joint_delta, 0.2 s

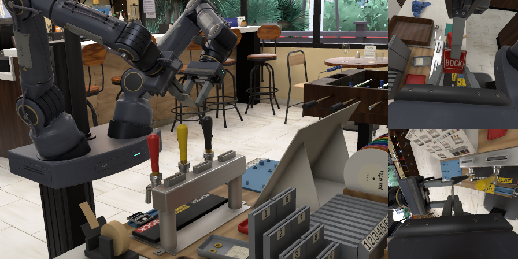R joints -14 22 -2 95 30 61 -3, 457 -18 350, -1 72 -70, 1 -70 -72, 4. L joints 25 32 50 97 -1 52 -70, 458 21 328, 0 -71 -71, -100 -1 0, 51. Torso joints 573. Base. Camera 1292 -952 579, -63 74 -25, 77 64 -4

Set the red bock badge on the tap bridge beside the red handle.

R500500500499500500500496 L501498501501501501500515
